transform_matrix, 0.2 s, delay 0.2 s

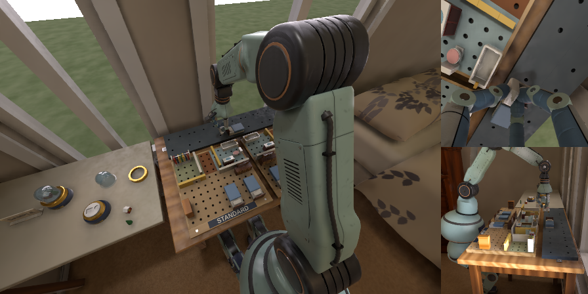R 496 -51 101, 1 0 -100, 100 -6 1, 5, tips 0 -15 146, 6 6 144, -4 7 142. Base. Camera 48 177 604, 54 -27 -80, -44 -90 0
matrix: 0.062 0.998 0.006 0.496 0.998 -0.063 0.003 -0.051 0.003 0.006 -1.000 0.101; gripper: 0.005; thumb: 0.000 -0.015 0.146; index: 0.006 0.006 0.144; middle: -0.004 0.007 0.142
base: 0.000 0.000 0.000

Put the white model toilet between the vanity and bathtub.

matrix: 0.723 0.691 0.003 0.447 0.691 -0.723 -0.002 -0.096 0.001 0.004 -1.000 0.102; gripper: 0.029; thumb: 0.000 0.015 0.125; index: -0.022 -0.014 0.115; middle: 0.023 -0.012 0.116
